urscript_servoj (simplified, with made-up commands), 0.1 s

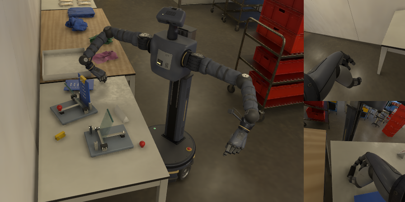R joints 89 83 -115 93 121 -90 -104, 294 -453 824, -29 -12 -95, -39 92 0, 18, tips 16 24 124, 16 70 125, 6 44 68, -10 40 60, -21 40 55. L joints 102 96 -105 65 117 -55 -15, 432 695 943, 9 -30 -95, -94 -33 1, 30, tips 15 -16 124, 15 -77 126, 7 -44 74, -10 -40 66, -22 -39 60. Torso joints 652. Base. Camera 1550 1099 1986, -64 -53 -56, -66 75 5
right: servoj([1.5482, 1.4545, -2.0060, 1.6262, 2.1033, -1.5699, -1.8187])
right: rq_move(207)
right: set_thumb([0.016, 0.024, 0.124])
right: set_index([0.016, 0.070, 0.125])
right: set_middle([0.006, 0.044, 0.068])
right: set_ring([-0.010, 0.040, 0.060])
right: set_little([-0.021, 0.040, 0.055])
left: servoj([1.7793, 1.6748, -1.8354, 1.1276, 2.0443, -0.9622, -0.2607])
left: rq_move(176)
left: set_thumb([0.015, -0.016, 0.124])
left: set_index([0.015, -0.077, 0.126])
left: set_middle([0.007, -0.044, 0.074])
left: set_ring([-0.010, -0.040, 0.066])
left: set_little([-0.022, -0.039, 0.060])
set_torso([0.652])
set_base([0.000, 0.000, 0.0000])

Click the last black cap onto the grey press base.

right: servoj([1.5560, 1.4635, -1.9974, 1.6336, 2.1012, -1.5849, -1.8115])
right: rq_move(246)
right: set_thumb([0.019, 0.062, 0.108])
right: set_index([0.021, 0.032, 0.107])
right: set_middle([0.006, 0.044, 0.065])
right: set_ring([-0.010, 0.041, 0.057])
right: set_little([-0.021, 0.040, 0.053])
left: set_thumb([0.015, -0.015, 0.124])
left: set_middle([0.007, -0.043, 0.074])
left: set_little([-0.021, -0.039, 0.060])
set_base([0.000, 0.000, -0.0001])
